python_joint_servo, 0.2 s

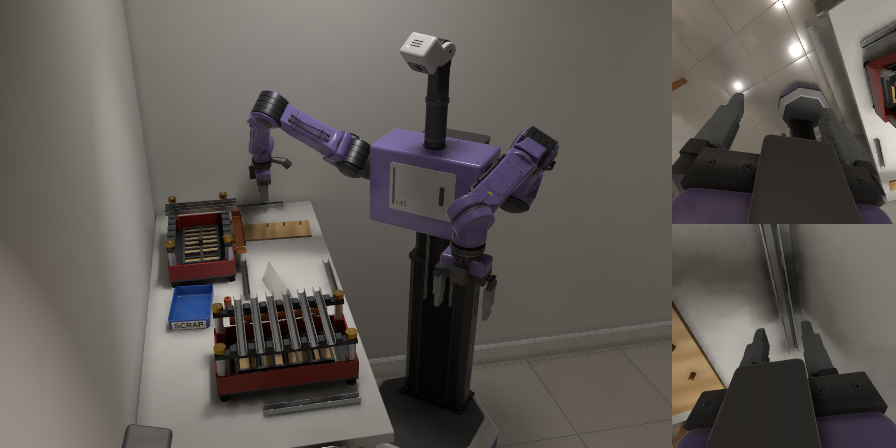R joints 140 39 -92 112 72 -41 -82, -26 -669 946, -18 -15 -97, -74 -63 24, 42. L joints 141 18 17 64 5 -97 36, 601 301 1162, 0 0 -100, 0 -100 0, 94. Torso joints 782. Base. Camera 1759 678 1975, -76 -45 -46, -50 86 -1
right.servo_j([2.438, 0.687, -1.607, 1.963, 1.263, -0.723, -1.434])
right.gripper.move(0.042)
left.servo_j([2.460, 0.313, 0.294, 1.117, 0.087, -1.697, 0.631])
left.gripper.move(0.094)
torso.move(0.782)
base.move(0.000, 0.000, 0.000)

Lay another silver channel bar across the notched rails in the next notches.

right.servo_j([2.446, 0.729, -1.598, 1.937, 1.269, -0.698, -1.458])
left.servo_j([2.461, 0.311, 0.294, 1.118, 0.087, -1.697, 0.632])
